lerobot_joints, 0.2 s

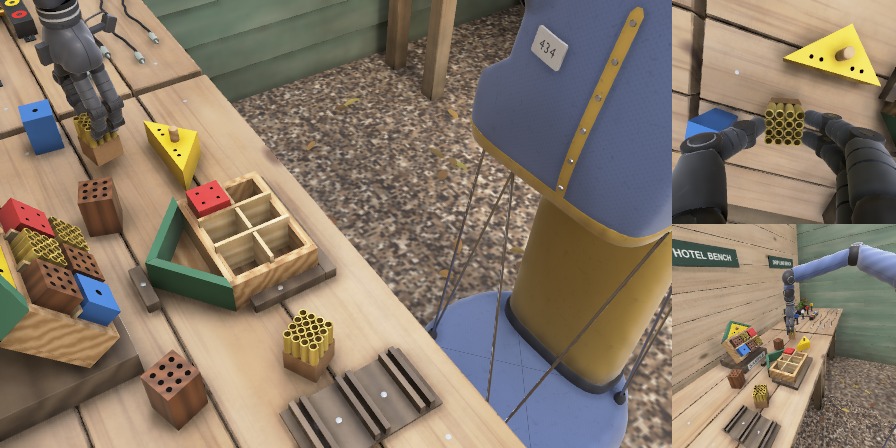R joints 131 56 -135 103 -76 19 29, 725 -497 112, 0 0 -100, -20 98 0, 46, tips 0 -35 176, 15 34 178, -15 34 178. Torso joints 599. Camera 899 483 797, -39 -57 -72, -83 56 1
{"j1.pos": 130.7, "j2.pos": 55.9, "j3.pos": -134.5, "j4.pos": 102.8, "j5.pos": -76.3, "j6.pos": 18.6, "j7.pos": 29.3, "grip.pos": 31, "thumb_x.pos": 0.0, "thumb_y.pos": -34.9, "thumb_z.pos": 176.5, "index_x.pos": 15.2, "index_y.pos": 34.1, "index_z.pos": 177.8, "middle_x.pos": -15.2, "middle_y.pos": 34.0, "middle_z.pos": 178.1, "t1.pos": 598.6}

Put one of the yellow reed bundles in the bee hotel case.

{"j1.pos": 133.9, "j2.pos": 55.0, "j3.pos": -133.1, "j4.pos": 106.1, "j5.pos": -78.7, "j6.pos": 20.9, "j7.pos": 35.0, "grip.pos": 21, "thumb_x.pos": 0.0, "thumb_y.pos": -20.0, "thumb_z.pos": 172.5, "index_x.pos": 15.2, "index_y.pos": 22.4, "index_z.pos": 175.0, "middle_x.pos": -15.2, "middle_y.pos": 22.3, "middle_z.pos": 175.2, "t1.pos": 599.2}
